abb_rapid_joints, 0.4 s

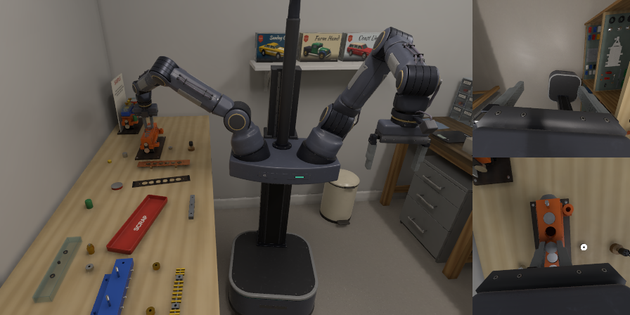R joints 89 38 -48 72 36 57 34, -202 -687 125, -21 -4 -98, -18 98 -1, 22. L joints -7 23 0 78 -20 83 10, 495 237 321, 0 0 -100, 0 -100 0, 110. Torso joints 573. Base. Camera 1193 -133 697, -88 -6 -47, -7 100 1
T_ROB_R: MoveAbsJ [89.4,38.2,-48.0,72.1,36.0,57.0,33.8], vmax, fine, tool0;
T_ROB_R: g_MoveTo 22.0;
T_ROB_L: MoveAbsJ [-7.4,22.6,-0.3,77.5,-19.9,82.9,10.2], vmax, fine, tool0;
T_ROB_L: g_MoveTo 110.0;
Set_torso [573.4];
Set_base [0.0,0.0,0.0];

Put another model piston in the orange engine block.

T_ROB_R: MoveAbsJ [89.8,38.6,-47.6,71.9,36.3,57.1,33.7], vmax, fine, tool0;
T_ROB_R: g_MoveTo 37.3;
T_ROB_L: MoveAbsJ [-7.5,22.6,-0.2,77.5,-19.9,83.0,10.2], vmax, fine, tool0;
